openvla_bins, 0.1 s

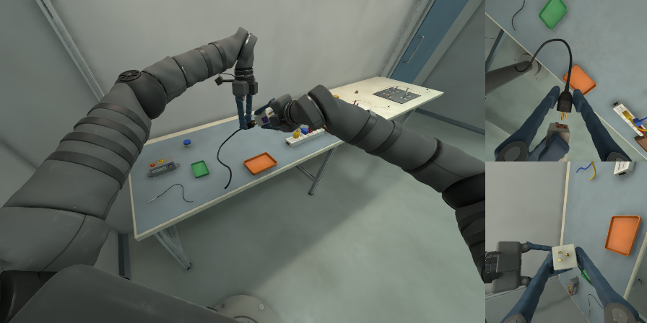R 74 -159 596, -37 -16 91, 49 80 34, 38. L 13 -152 646, 5 80 60, 43 -56 71, 27. Camera 589, 0 -72 -69

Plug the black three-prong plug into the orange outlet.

128 128 128 128 128 128 57 130 128 126 128 128 128 37
